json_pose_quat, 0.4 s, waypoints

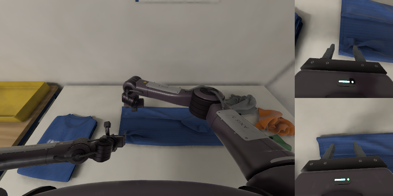R 562 71 881, 43 -5 -90, 0 -100 6, 60. L 374 163 854, 58 -4 -82, 0 -100 5, 59. Base. Head 0 50. Camera 133 2 1481, 64 0 -77, 0 -100 0
{"right": {"position": [0.562, 0.071, 0.881], "rotation": [0.027, 0.976, 0.007, 0.218], "gripper": 0.060}, "left": {"position": [0.374, 0.163, 0.854], "rotation": [0.026, 0.953, 0.008, 0.302], "gripper": 0.059}, "base": [0.000, 0.000, 0.000], "head": [-0.001, 0.871]}

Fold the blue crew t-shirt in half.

{"left": {"position": [0.375, 0.135, 0.855], "rotation": [0.027, 0.953, 0.008, 0.302]}, "base": [0.000, 0.027, 0.000]}
